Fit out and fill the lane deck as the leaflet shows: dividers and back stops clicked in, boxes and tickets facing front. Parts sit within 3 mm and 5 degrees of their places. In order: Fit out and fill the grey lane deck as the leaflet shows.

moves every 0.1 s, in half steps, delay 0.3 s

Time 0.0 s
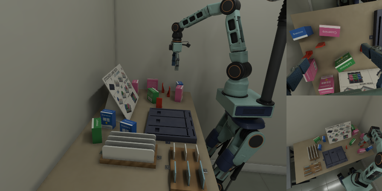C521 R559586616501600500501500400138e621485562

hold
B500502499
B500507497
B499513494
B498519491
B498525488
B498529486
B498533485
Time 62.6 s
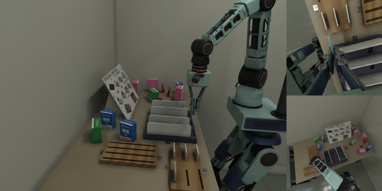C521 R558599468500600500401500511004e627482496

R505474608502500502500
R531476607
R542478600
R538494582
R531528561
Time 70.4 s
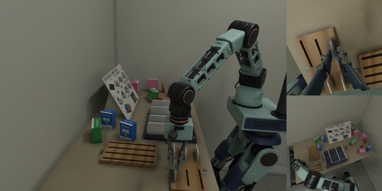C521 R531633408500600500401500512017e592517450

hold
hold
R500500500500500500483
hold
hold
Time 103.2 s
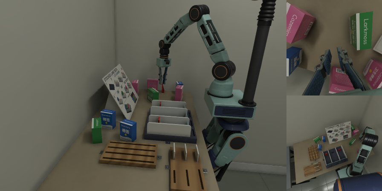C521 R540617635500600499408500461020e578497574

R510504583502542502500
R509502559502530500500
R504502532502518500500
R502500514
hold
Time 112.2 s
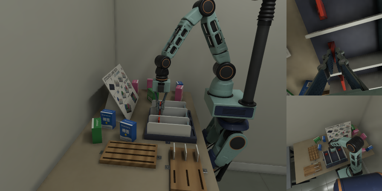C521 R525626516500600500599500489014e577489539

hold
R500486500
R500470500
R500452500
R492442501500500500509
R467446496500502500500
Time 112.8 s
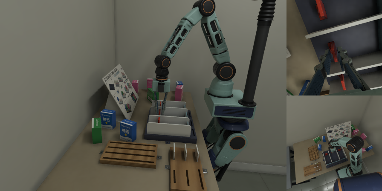C521 R525624516500600500599500489020e580488540

R439458493500506498529
R410478490500508498500
R394494490500508500538
R388504489500508500500
R386506489500508500532
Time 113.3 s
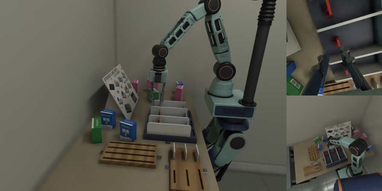C521 R516611515500600500599500486041e579489540

R388506489500508502500
R388504491498510502500
R388504489498510502500
R388506489500508502500
R396506490500508504500
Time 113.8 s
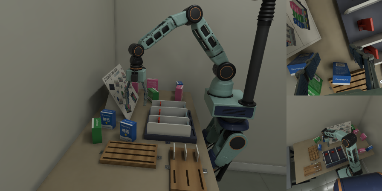C521 R486612512501600500598499478093e556503539

R404504491500508504500
R423502493
R445504494500504502500
R470500498
R486500500
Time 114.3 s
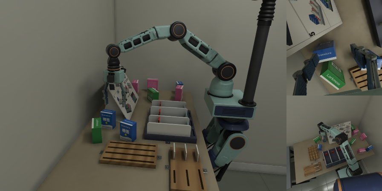C521 R458613510501600500596499470093e538526533

hold
hold
hold
R500510498
R500524498
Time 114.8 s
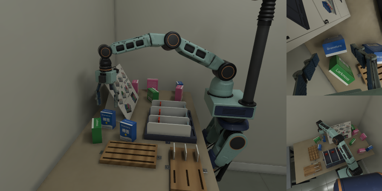C521 R452613509501600500595499469093e536531531

R502540498
R502548500
R500546500
R500536500
R500522500
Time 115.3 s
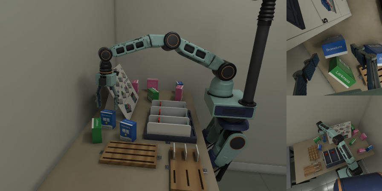C521 R452619509501600500595499469093e535533531

R500508500
R500502500
hold
hold
R500500500500502500473
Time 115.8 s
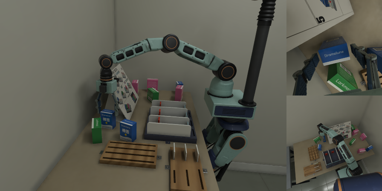C521 R452626509501600500595499469093e534535531

hold
hold
hold
hold
hold
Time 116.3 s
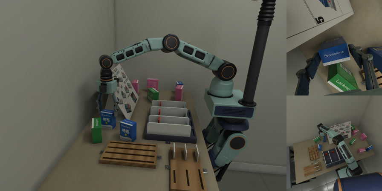C521 R452626509500600500595500468072e534535531

hold
hold
R500486500
R504468498500496500500
R527444493500482502500
R555432488500464500500
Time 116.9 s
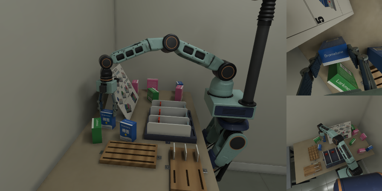C521 R452625509501600500595499468070e534534531

R578430481500448500500
R594442475500438498500
R603452472500434498500
R608456473500432498500
R612460473502428498500
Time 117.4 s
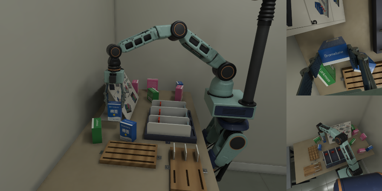C521 R468609505499600500600501505070e547513535

R611462471502428498500
R609464471500428498500
R609464471500428498500
R611468471500426498500
R611474471502428498500
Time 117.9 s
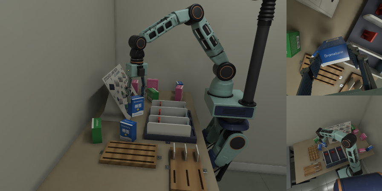C521 R497599497499600500576501565070e567495539

R603488472502432498500
R590502475500440496500
R561522485500460496500
R531534492500478498500
R511528495
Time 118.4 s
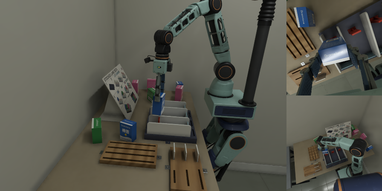C521 R526594490499600500521500598070e588485539

R504512498
hold
hold
hold
R498506500
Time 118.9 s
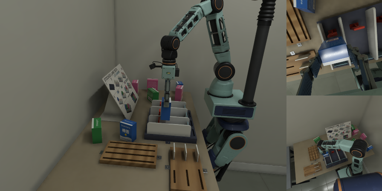C521 R530599489500600500511500599070e587485539

R498514502
R500520502
R500522500
R500528498
R500536500
R500542500
